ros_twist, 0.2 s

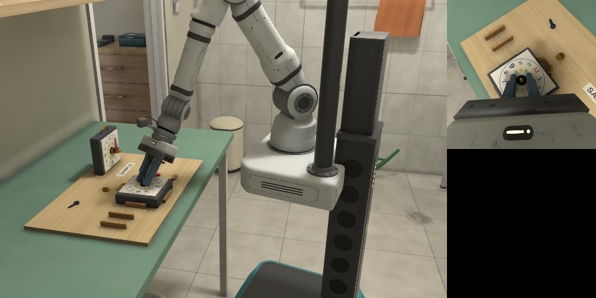R 372 395 63, 17 57 -81, 95 -31 -1, 21. Camera -309 1289 626, 40 -83 -39, -90 -43 -1

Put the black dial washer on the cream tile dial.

twist: {linear: {x: -0.006, y: 0.003, z: 0.015}, angular: {x: -0.02, y: -0.01, z: 0.03}}
gripper: {position: 0.000}
